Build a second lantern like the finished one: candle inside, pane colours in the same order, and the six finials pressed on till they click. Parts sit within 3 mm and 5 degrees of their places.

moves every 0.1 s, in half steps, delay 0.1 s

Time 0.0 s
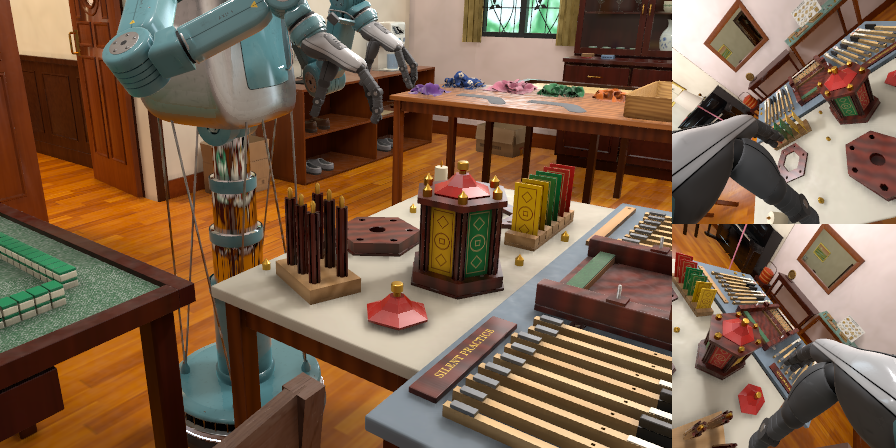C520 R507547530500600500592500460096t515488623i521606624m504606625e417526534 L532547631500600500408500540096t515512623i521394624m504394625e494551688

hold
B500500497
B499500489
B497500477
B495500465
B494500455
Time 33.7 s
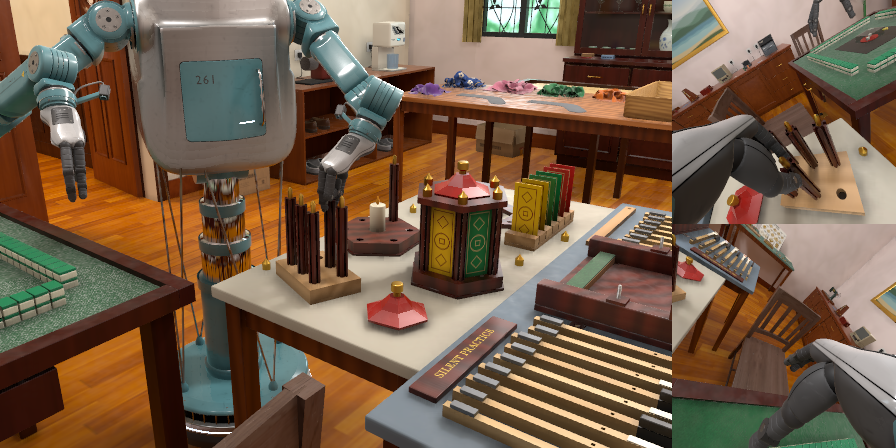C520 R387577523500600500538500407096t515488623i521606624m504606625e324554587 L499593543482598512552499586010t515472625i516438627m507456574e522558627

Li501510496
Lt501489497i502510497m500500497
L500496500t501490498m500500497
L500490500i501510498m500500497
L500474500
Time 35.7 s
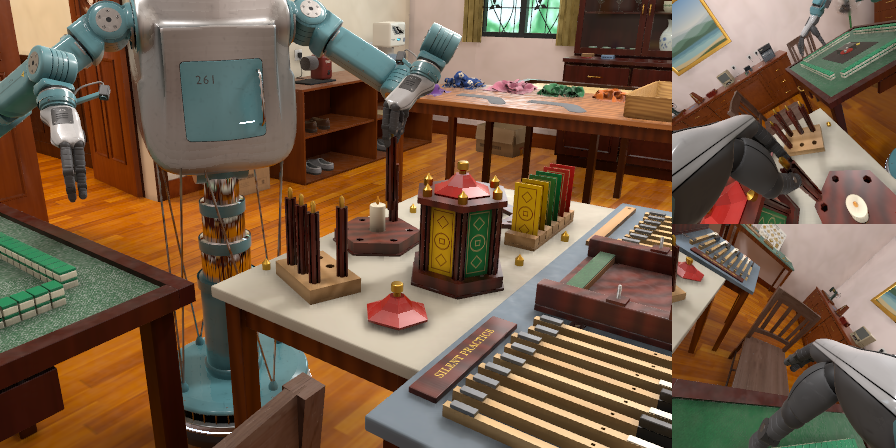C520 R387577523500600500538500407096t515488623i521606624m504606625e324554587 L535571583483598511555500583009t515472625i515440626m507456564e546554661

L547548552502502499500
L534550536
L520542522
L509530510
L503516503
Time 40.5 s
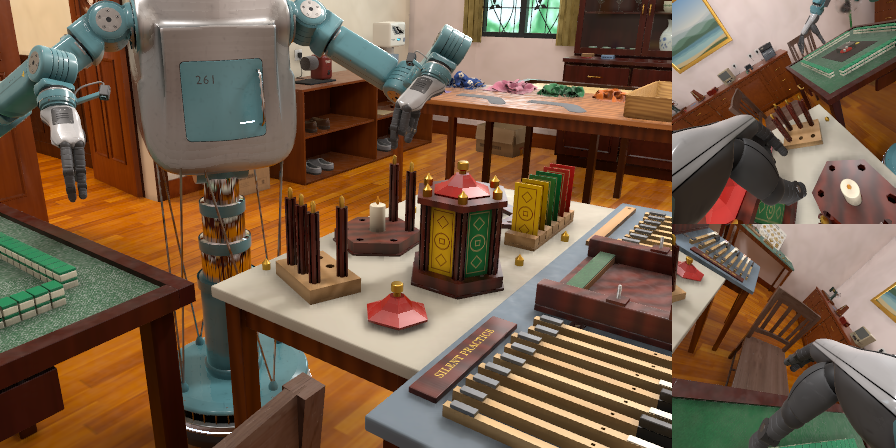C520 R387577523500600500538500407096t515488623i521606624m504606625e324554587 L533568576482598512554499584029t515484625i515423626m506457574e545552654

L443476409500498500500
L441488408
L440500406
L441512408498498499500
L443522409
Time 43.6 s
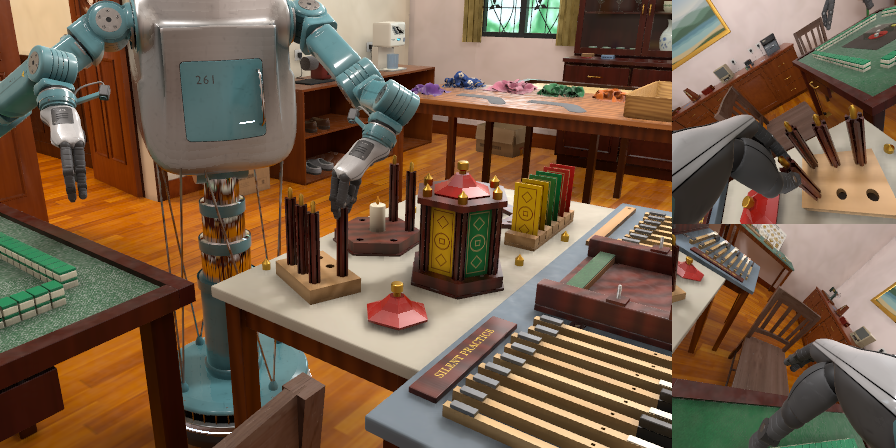C520 R387577523500600500538500407096t515488623i521606624m504606625e324554587 L505593533482598511552500585008t515470624i515438626m506457572e517547616

L500476500m500500497
L501458502
L503440510m500500497
L504428522
L506426538m500500497
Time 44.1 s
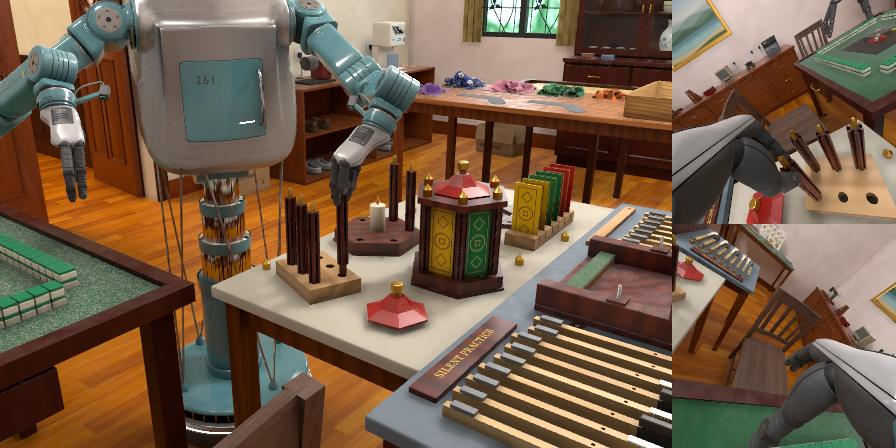C520 R387577523500600500538500407096t515488623i521606624m504606625e324554587 L505581535482598511552500585008t515470625i515438626m506456567e520546618

L508436556
L512452576m500500497
L515470589502502499500
L516486599
L517500603501504502500m500499498
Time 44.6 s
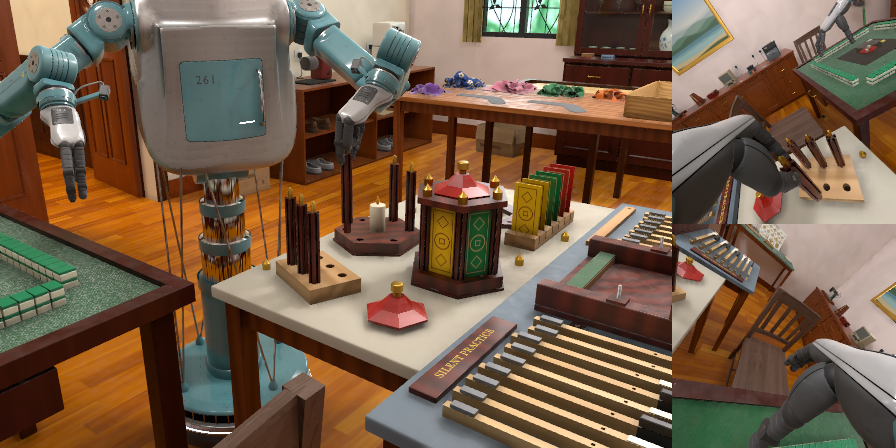C520 R387577523500600500538500407096t515488623i521606624m504606625e324554587 L508570552483598511552499585008t515470625i515438626m506456564e532553632

L517510605
L517514605
L517514605502502501500
L517514605502504501500
L517516605
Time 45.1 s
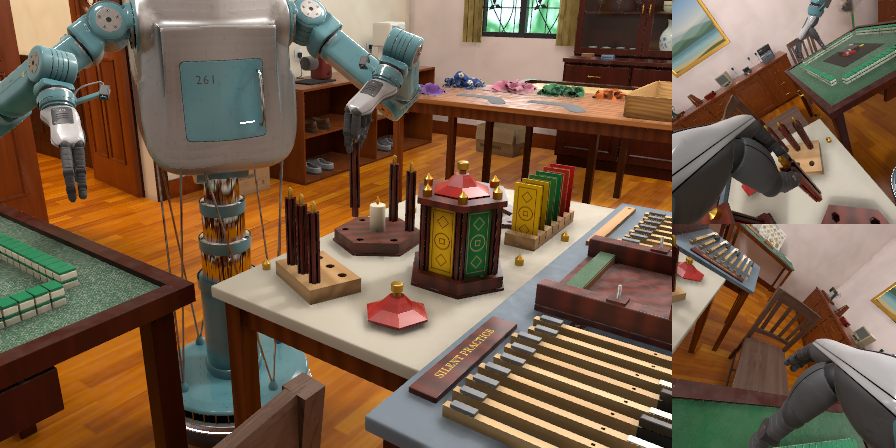C520 R387577523500600500538500407096t515488623i521606624m504606625e324554587 L512572579483598511554500584009t515470625i515438626m506455563e541560657

L517518605
L516524601502502499500
L514528593502504499500
L512532577
L509536560
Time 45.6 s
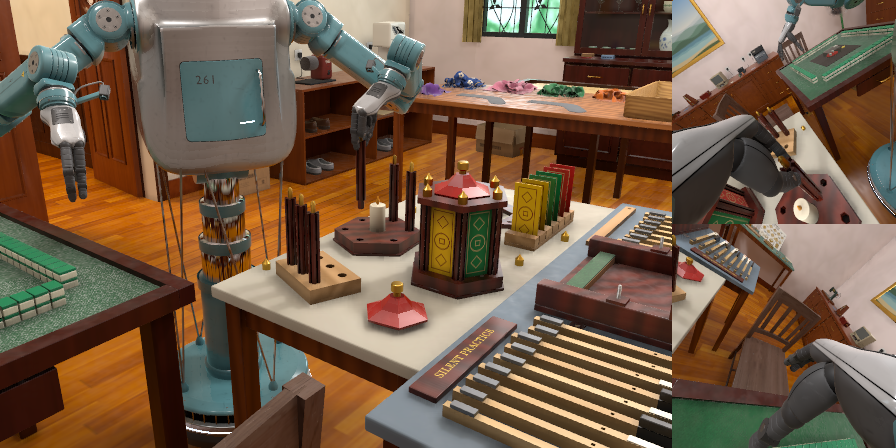C520 R387577523500600500538500407096t515488623i521606624m504606625e324554587 L517579606483598512556499583009t515470625i515438626m506455563e544559685

L508532539
L506522521
L502512508
L501506502
hold
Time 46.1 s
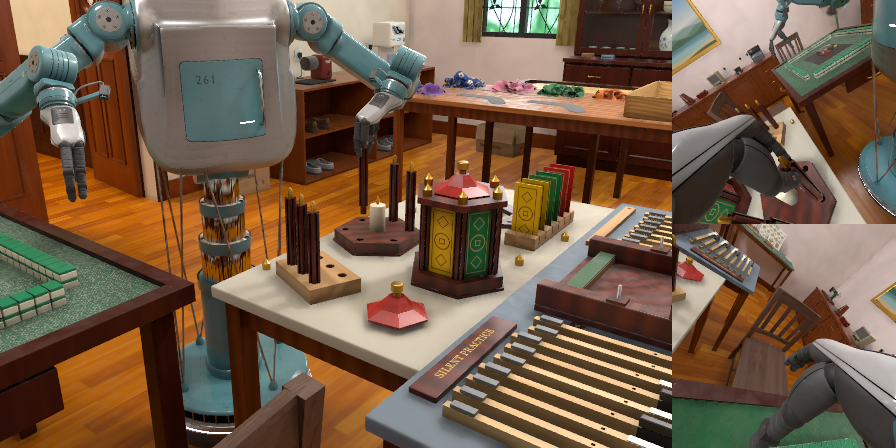C520 R387577523500600500538500407096t515488623i521606624m504606625e324554587 L518584612483598512556499583009t515470625i515438626m506455563e542559692

hold
hold
L500500500
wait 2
L498504501
L498508501498500501500
L498514501
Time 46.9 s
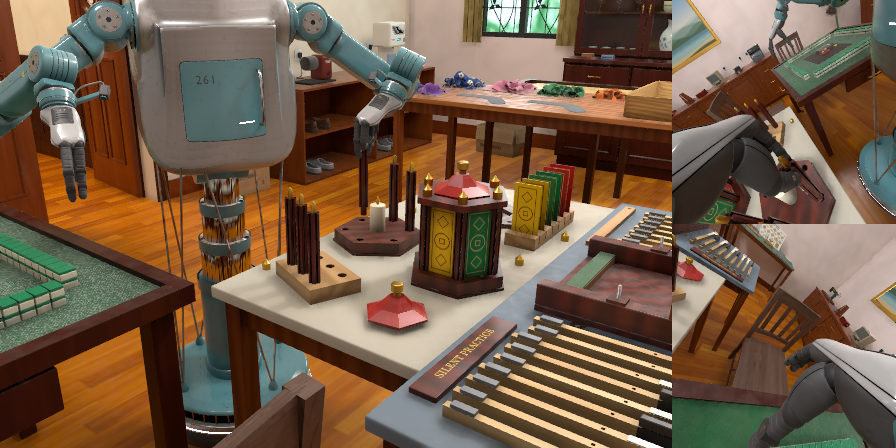C520 R387577523500600500538500407096t515488623i521606624m504606625e324554587 L518585612483598512556499583009t515470625i515438626m506455563e542560692

L500516500
L498520501
L498522501
L500524500
L500522500
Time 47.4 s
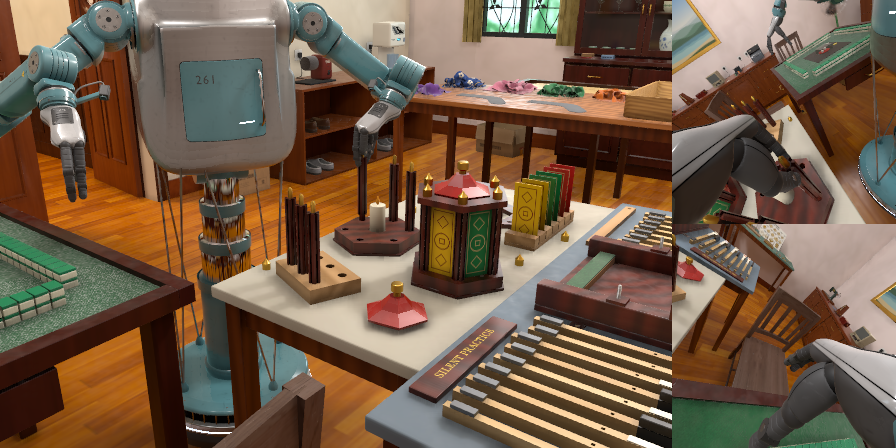C520 R387577523500600500538500407096t515488623i521606624m504606625e324554587 L517590612483598512556500583009t515470625i515438626m506455563e540561694

L500518500
L500514500
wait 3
L500500500t500496499i501505499
L500498500t501500500i500501500
Lt500501500i500499500
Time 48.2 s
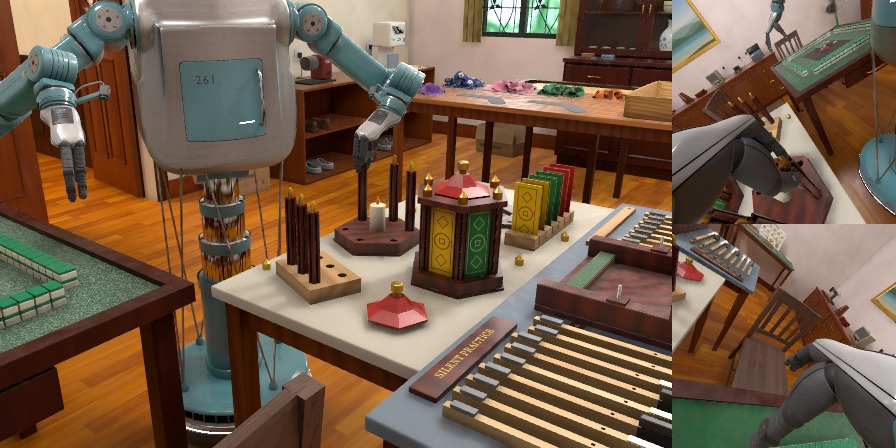C520 R387577523500600500538500407096t515488623i521606624m504606625e324554587 L517593612483598512556500583009t515470625i515437626m506455563e539562694

Lt500502500i500498500
Lt500502500i500498500
Lt500503500i500497500
Lt500507499i500492499m500501504
Li500492499
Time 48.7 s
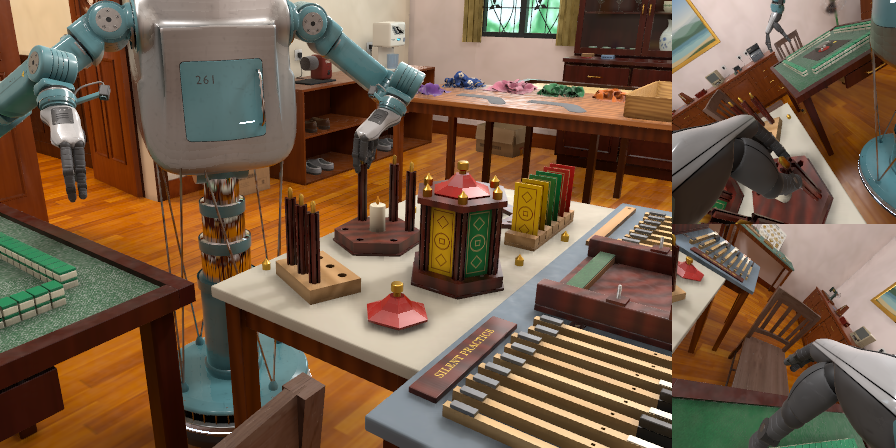C520 R387577523500600500538500407096t515488623i521606624m504606625e324554587 L517593612483598512556500583018t515476625i515431626m506456564e539562694

Li500494499m500501508
Lt500499500i500499500m500501507
L500496500t500504500i500496500m500500506
L500488500t500505500i500495500m500500504
L499470498
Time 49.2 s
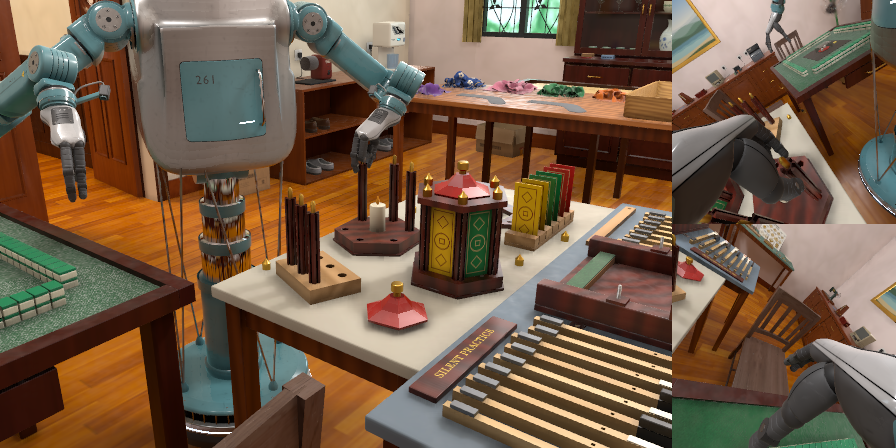C520 R387577523500600500538500407096t515488623i521606624m504606625e324554587 L517592612483598512556500583025t515481624i515425625m506457573e540562694

L497454495
L490436484
L482426472501498502500e520492449
L473426453e518496425
L464432435e512498404
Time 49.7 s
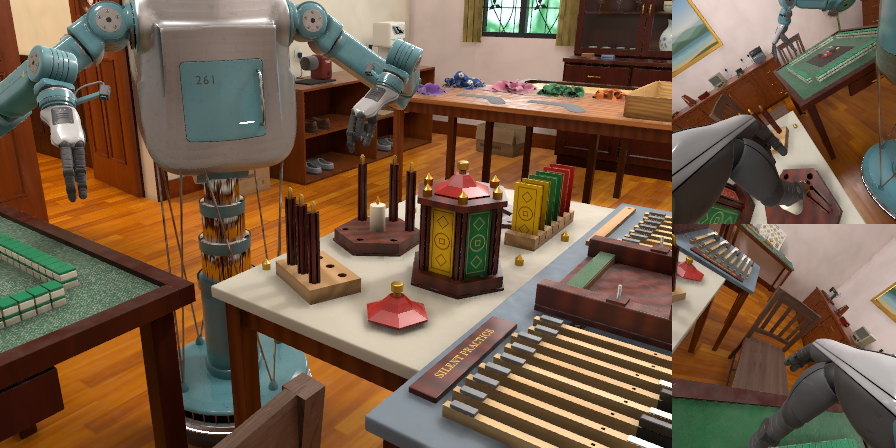C520 R387577523500600500538500407096t515488623i521606624m504606625e324555587 L514576606483598512556500583029t515484624i515423625m506457574e544559683

L456444420500498500500e502498388
L450456412e488502381
L447470406
L444482403498498501500
L443496401
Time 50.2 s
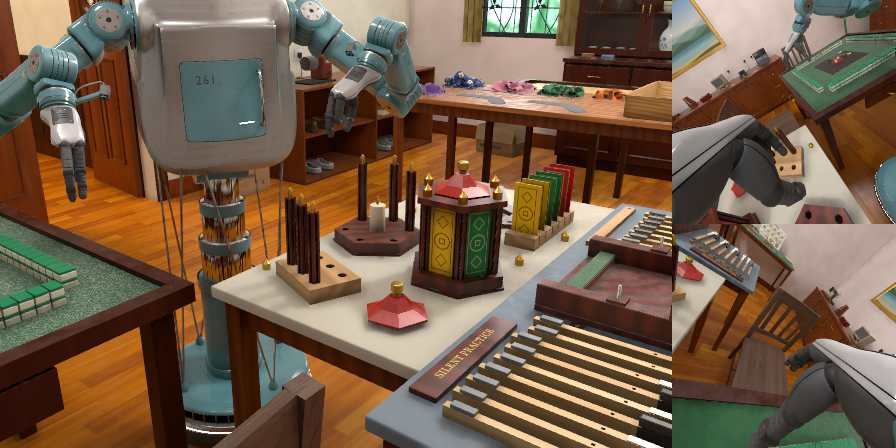C520 R387577523500600500538500407096t515488623i521606624m504606625e324554587 L501566584483598512555499584029t515484624i515423625m506457574e541559653

L445506401498498501500
L446518403500496500500
L446528405
L450538410
L454546419
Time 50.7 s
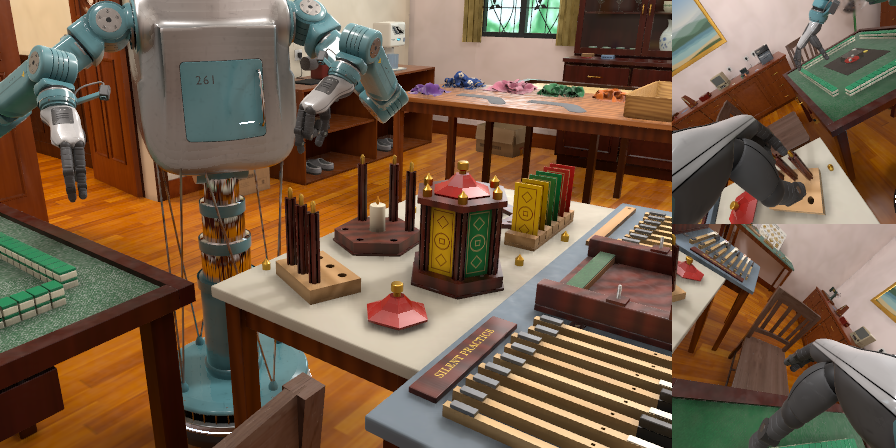C520 R387577523500600500538500407096t515488623i521606624m504606625e324554587 L487571559482598513553498585029t515484624i515423625m506457574e528557632

L464550433498498499500
L472552449
L484542469
L492530484
L498516494498498501500
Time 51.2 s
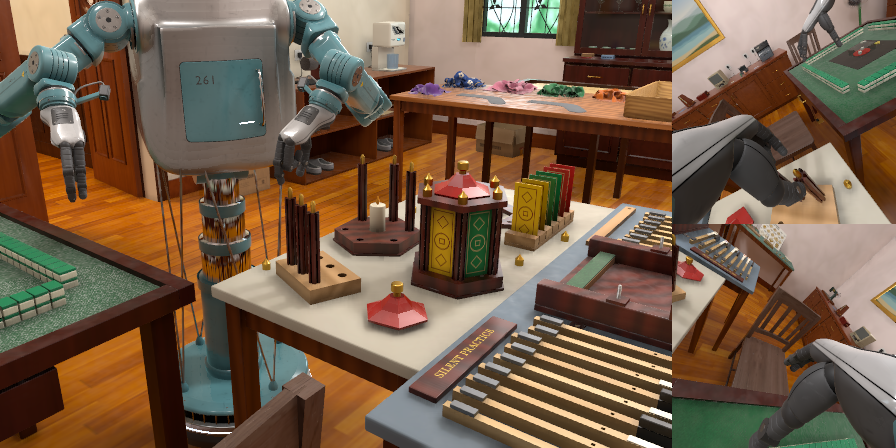C520 R387577523500600500538500407096t515488623i521606624m504606625e324554587 L480581547483598512552499585029t515484624i515422625m506457574e520558626

L499506498
hold
hold
L498518501t500496500i500504500
L498534501500498500500t500495500i500505500
L499546502t500495500
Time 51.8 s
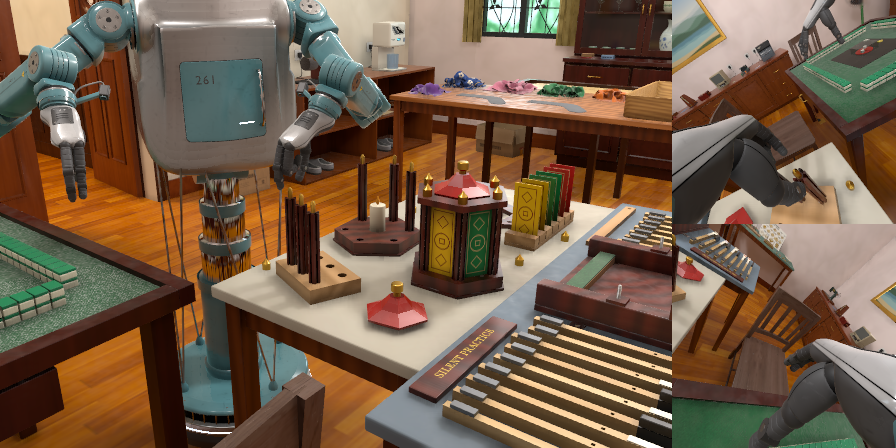C520 R387577523500600500538500407096t515488623i521606624m504606625e324554587 L480584547483598511552499586027t515482624i515424625m506457574e519560627

L500544500t500496500i500505500
L500536500t500497500i500505500
L498522501t500497500
Lt500497500i500505500
L500504500t500497500i500505500
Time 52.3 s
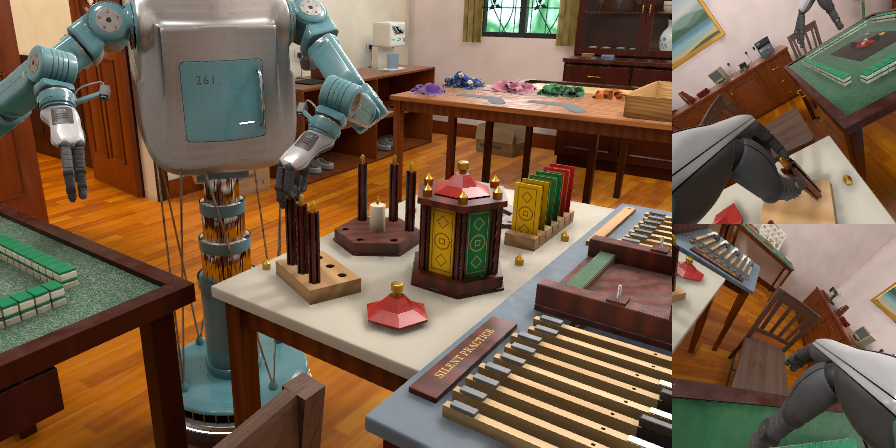C520 R387577523500600500538500407096t515488623i521606624m504606625e324554587 L480593547483598511551499586018t515477624i515431625m506457574e518563629

Lt500497500i500505500
Lt500496500i500505500
Li500505500
Lt499496500i500505500
Lt500501500i500501500
